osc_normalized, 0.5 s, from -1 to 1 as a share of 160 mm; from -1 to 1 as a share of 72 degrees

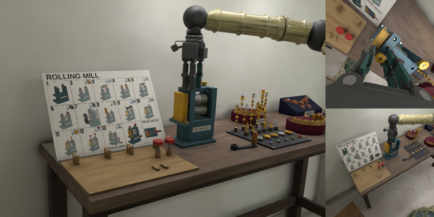R 741 -422 229, 0 0 -100, -19 -98 1, 32. Base. Camera 369 740 400, 37 -90 -22, -92 -39 4

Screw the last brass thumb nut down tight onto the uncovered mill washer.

[0.004, -0.001, -0.002, 0.001, 0.001, 0.327, 1.00, 0.000, 0.000, 0.000]
